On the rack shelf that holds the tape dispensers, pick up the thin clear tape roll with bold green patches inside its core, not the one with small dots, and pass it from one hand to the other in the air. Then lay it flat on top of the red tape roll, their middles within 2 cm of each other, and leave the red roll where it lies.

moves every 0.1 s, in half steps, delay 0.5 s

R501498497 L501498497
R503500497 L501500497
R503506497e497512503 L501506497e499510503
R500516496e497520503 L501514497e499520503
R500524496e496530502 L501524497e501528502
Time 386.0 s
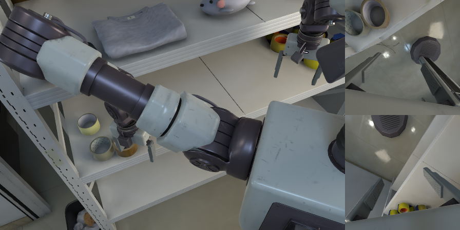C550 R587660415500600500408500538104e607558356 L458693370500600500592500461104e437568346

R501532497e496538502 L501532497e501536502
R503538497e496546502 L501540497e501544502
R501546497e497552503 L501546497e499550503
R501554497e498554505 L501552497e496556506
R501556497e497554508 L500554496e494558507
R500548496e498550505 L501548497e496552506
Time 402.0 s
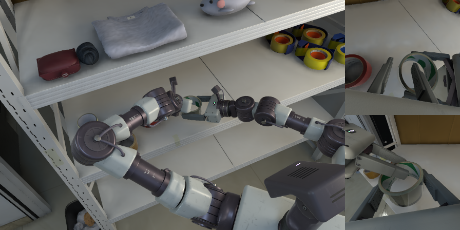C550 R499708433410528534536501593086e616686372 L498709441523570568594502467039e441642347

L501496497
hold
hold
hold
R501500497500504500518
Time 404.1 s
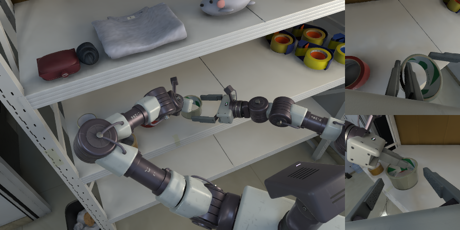C550 R514704428410528535536500593104e634682368 L498709441523570568594501467012e440644348

R520492491500500500500 L390504516500490500500e484522477
R512494493 L395502514500492500500e488518481
R508496494 L399502512500492500500e489516485
L411502510502492499500e492512491
R503498497 L431502507
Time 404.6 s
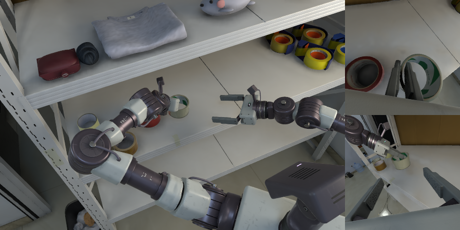C550 R530699422410528535536500593104e648679362 L477712446519570569596501472012e434650342

L458500503502496499500
L482498499
L497498497
hold
hold
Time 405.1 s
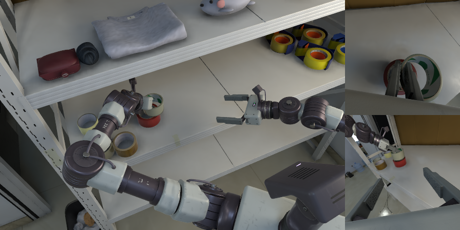C550 R532698421410528535536500593104e650679361 L455713449516570570597500478012e432654338

L503506497502500499500
L502516495504500500500
L504520494
L503518497504500500500
L503510497504500498500
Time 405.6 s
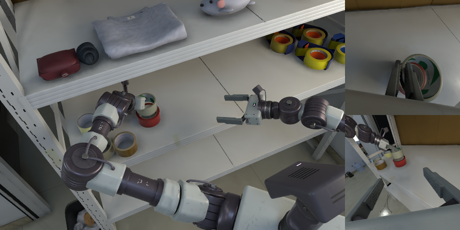C550 R532698421410528535536500593104e650679361 L451713450515569571598500479012e431654337

hold
hold
L501500497
hold
L501500497501500502533
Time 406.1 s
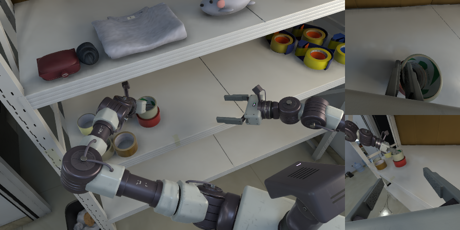C550 R532698421410528534536500593104e650679361 L452717450516567573598500479012e430657336

hold
hold
hold
hold
hold
hold
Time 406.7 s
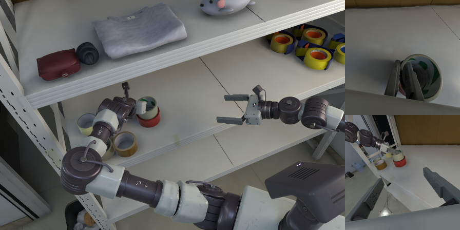C550 R532698421410528535536501593104e650679361 L452718450515567573598500479024e430657336

hold
L497488488
L495472474
L490454456
L486444445
L472446434500498500500
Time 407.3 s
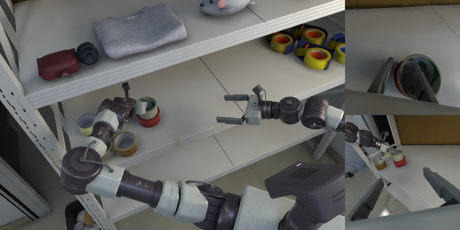C550 R532698421410528535536500593104e650679361 L452717450515567573598501479045e430657336

L453450424499494498500
L433458420499492498540
L420466419500490500540
L424478428498490501540
L439486443498492501540
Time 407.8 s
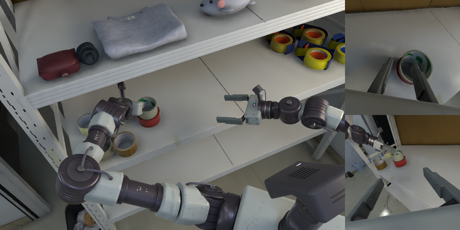C550 R532698421410528534536500593104e650679361 L448708440515567573598501480045e432652324

L462492466498494501540
L483496485500498500533
hold
L501498497500500500500
hold
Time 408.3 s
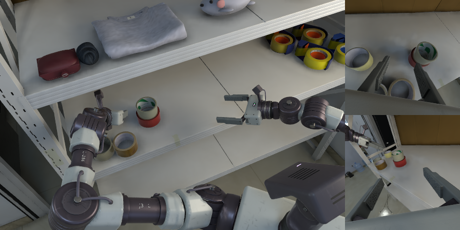C550 R532698421410528534536500593104e650679362 L431701422509567574599500487071e435650306

hold
hold
hold
hold
hold
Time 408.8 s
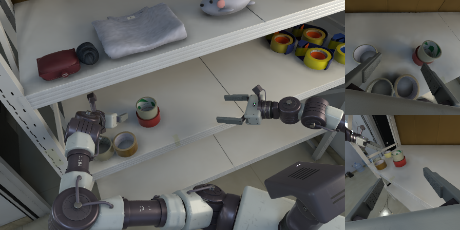C550 R532698421410528534536501593104e650679362 L429700420509567574599500488104e435650304

hold
hold
hold
hold
hold
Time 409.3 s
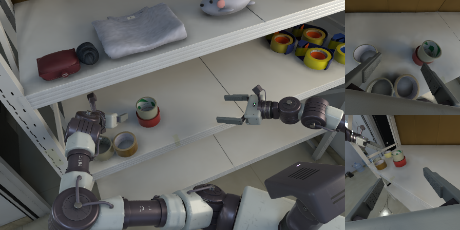C550 R532698421410528535536500593104e650679362 L429700420509567574599500488104e435650305

hold
hold
hold
hold
hold
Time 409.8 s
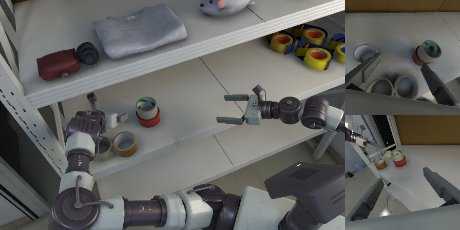C550 R532698421410528535536500593104e650679362 L429700420509567574599500488104e435650305

done
